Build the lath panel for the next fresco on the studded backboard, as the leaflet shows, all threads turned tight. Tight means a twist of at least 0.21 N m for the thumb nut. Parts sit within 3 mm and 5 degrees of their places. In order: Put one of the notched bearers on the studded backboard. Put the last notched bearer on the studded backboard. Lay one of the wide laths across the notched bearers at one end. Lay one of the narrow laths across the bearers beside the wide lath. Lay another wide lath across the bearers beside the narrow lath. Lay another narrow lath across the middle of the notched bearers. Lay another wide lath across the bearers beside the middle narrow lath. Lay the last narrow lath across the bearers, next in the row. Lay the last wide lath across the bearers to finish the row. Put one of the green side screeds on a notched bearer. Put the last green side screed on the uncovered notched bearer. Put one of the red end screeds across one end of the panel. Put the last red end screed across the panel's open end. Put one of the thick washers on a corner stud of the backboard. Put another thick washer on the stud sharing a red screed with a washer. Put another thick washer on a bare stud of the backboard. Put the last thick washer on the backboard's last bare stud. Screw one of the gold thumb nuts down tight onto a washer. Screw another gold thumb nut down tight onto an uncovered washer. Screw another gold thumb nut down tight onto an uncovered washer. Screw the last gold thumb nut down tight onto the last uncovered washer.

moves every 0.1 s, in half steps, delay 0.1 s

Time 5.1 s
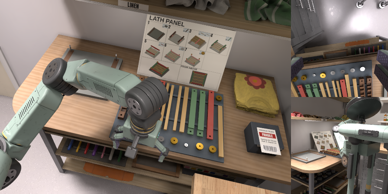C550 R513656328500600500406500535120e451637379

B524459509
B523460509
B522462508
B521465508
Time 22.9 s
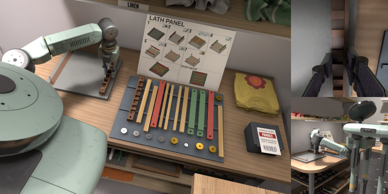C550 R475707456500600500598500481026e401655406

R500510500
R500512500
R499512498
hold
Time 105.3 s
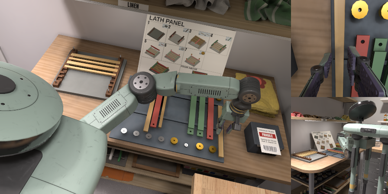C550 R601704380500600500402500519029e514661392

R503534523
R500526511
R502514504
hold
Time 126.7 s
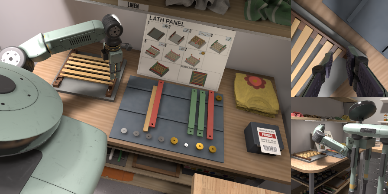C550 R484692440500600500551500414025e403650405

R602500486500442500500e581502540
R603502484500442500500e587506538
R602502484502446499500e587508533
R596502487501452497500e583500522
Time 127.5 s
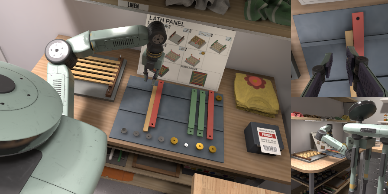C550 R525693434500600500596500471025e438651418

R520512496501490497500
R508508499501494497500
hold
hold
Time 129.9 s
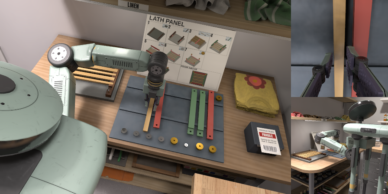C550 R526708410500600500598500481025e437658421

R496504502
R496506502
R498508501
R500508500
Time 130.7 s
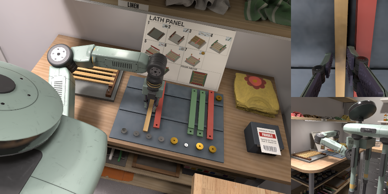C550 R525711411500600500598500481025e436659421

R502500499500500500484
R504500498
hold
hold
hold
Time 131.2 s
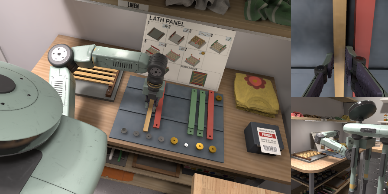C550 R526711410500600500598500481020e436659421

hold
hold
R500484500
R498466501500502500500
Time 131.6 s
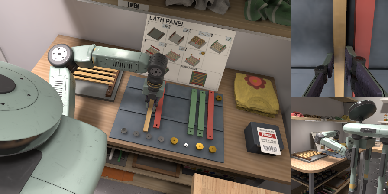C550 R526711410500600500598500481019e436659421

R494448502500508500500
R485438506500516500500
R459434515500530500500
R430444524501544502500e446510494
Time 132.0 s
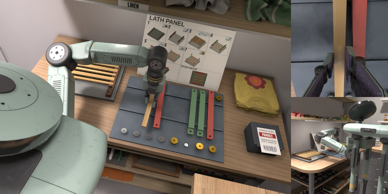C550 R524701411500600500597500475019e435655420

R408466533501552502500e423526492
R397488538500556500500e405518478
R396498536500558500500e399502464
R398500535501560502500e405500459
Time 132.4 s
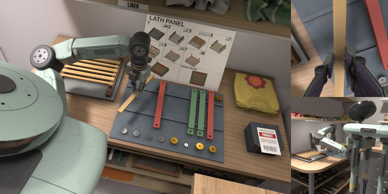C550 R506693417501600500581499442019e419658417

R394500537501562502500e409502453
R396502536499562503500e416500448
R399500537499560503500e422502446
R397500538501562502500e426496440
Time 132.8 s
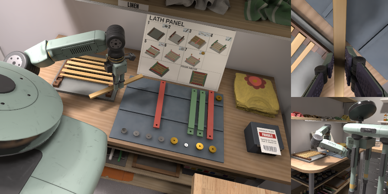C550 R481693426501600500544500410019e396659404

R393500539501560502500e430492434
R392502538501558502500e438492433
R400510535500552500500e446506442
R411520532500544500500e455506449
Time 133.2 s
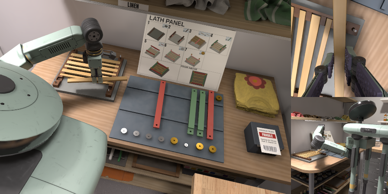C550 R462693433500600500507500400019e385658393

R438536523501530502500e469502461
R462544513501516502500e480510478
R485540506e488516492
R496528502
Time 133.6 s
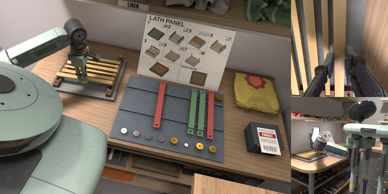C550 R447701438500600500484500401019e377661385

R502516499
hold
hold
hold
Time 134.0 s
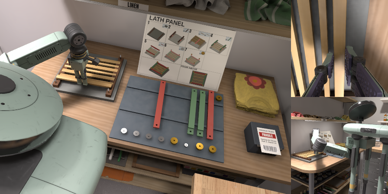C550 R447704438500600500484500401019e376662385

hold
R500502500
R500506500
R500510500
R500510500
R500510500
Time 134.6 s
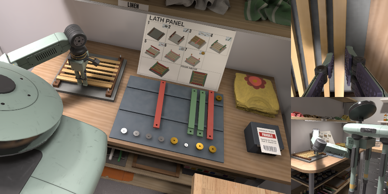C550 R447705438500600500484500401019e376663385

R500512500
R500512500
R500512500
R500508500
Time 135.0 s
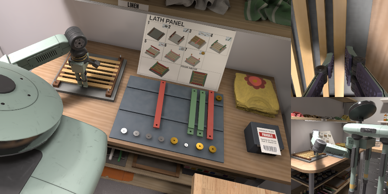C550 R447707438500600500484500401019e376664385

hold
R500504500
hold
R500500500
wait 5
R500500500500500500510
hold
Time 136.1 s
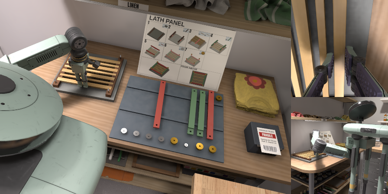C550 R447708438500600500484500401020e376664385

hold
hold
hold
R501500502500500500493
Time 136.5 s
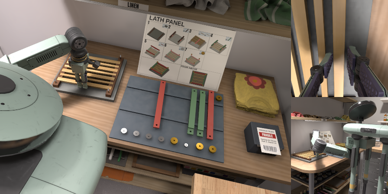C550 R447708438500600500484500401029e376664385

hold
R500500500
hold
hold
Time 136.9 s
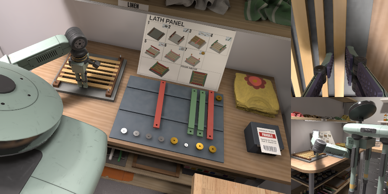C550 R447708438500600500484500401022e376664385

R500498500
R500484500
R502468499
R511450500500494500500
R525442498500488500510
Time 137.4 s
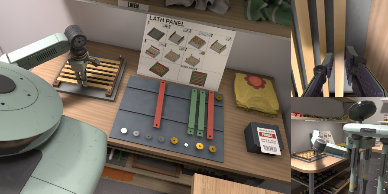C550 R447703438500600500484500401022e377661385

R555446497500480500500
R585460497500474500500
R604480496500468500500
R612494495500464500500e570472556
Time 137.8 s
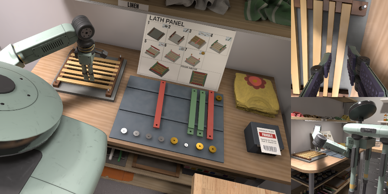C550 R461693438500600500500500400032e388651392

R616500494500462500500e578488563
R615500496502462499500e580500564
R615500496501462497500e585502560
R615500496499460498500e591508558
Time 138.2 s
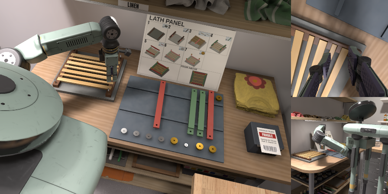C550 R486692437499600500528500404032e406649406

R615502496500458500500e595508552
R615502496502458499500e599500542
R614500494501458497500e601508536
R614500494501456497500e605508529
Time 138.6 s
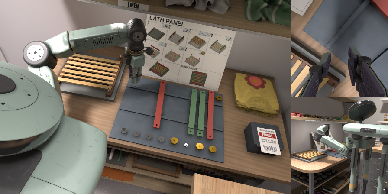C550 R507693436499600500552500415032e422650414

R613502497502458499500
R612500495502460499500
R612498495501460497500
R615500496501460497500
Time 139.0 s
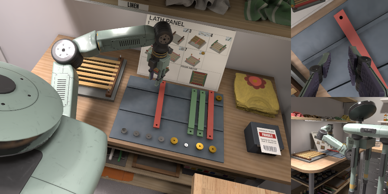C550 R532693435499600500576500435032e445650418

R615500496502462499500
R615500496502462499500
R610500498501466497500
R601502500501470497500
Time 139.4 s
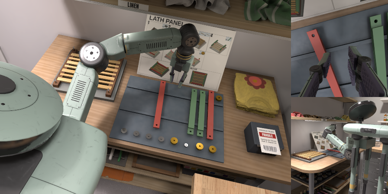C550 R556692434499600500591501459032e470650415

R586506499502476499500
R566510499502482499500
R544512502502488499500
R525514503502492499500
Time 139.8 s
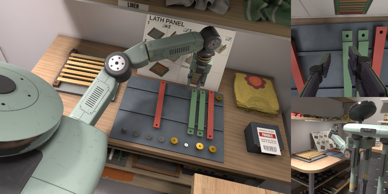C550 R575694433499600500597501477032e491653407

R512510502
hold
hold
hold
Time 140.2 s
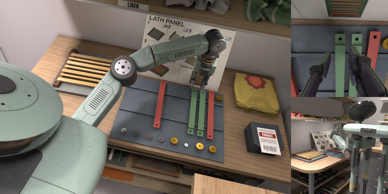C550 R579696433499600500598501480032e495655406

R497504486
R494510470
R489514453
R486518439
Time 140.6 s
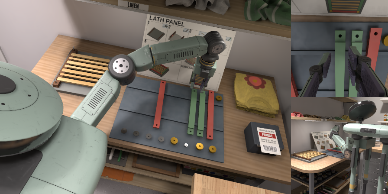C550 R578697429500600501598501480032e491654408

R483526427
R485534426
R488542438e479522522
R492542458e486536523
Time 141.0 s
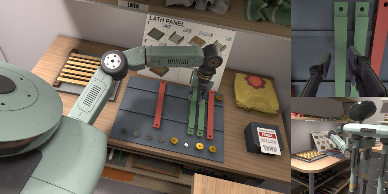C550 R575703414500600501598500480032e485654411

R494538479
R498528490
R500514496
hold
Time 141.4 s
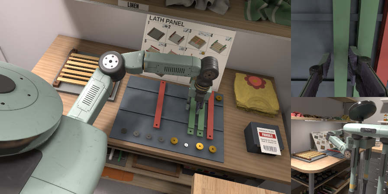C550 R573710409500600501598500480032e484658414

hold
R503500501499500498482
hold
R503500501500500500500
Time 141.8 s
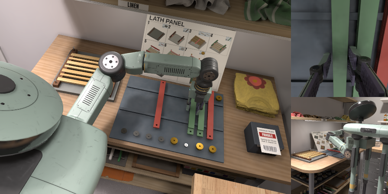C550 R574711409500600500598500480029e484658414

hold
R500500500
hold
hold
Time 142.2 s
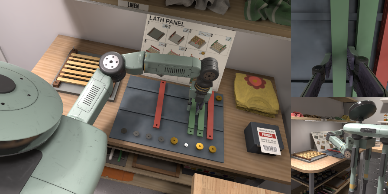C550 R574711409500600500598500480026e484658414

hold
R500484500
R498466501
R494446500
R484436502
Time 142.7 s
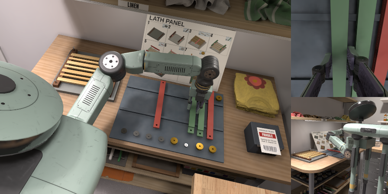C550 R574707409500600500598500480025e484657413

R455434512
R425446518
R404466524
R393488524e400506530
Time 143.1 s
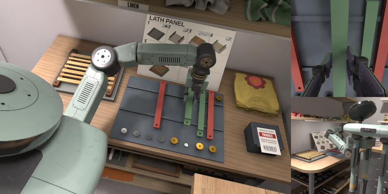C550 R565694411501600501598499480025e475650413

R390498528e399526533
R387502531499498503500e398522525
R388500528e397512512
R387500529
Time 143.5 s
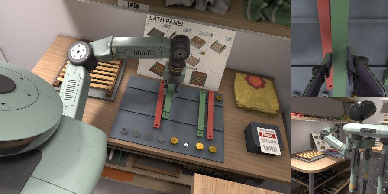C550 R539692418501600501598500481025e447653419

R387502531
R388502533
R388500533e396504478
R389500535
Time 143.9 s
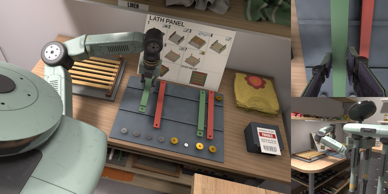C550 R515692424501600501598500481025e425654417

R391500540498498501500
R395502549
R402502557
R405500563
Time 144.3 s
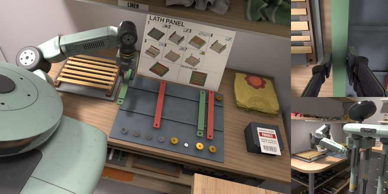C550 R494693432501600500598499482025e410657412

R410500569e452504472
R414500574501498502500e461498473
R417500577e471482471
R415500578e477484475
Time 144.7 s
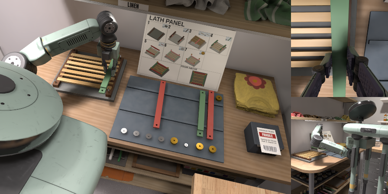C550 R475693447501600499598499482025e399659406

R415498578
R417500577
R417500577
R417500577503498501500
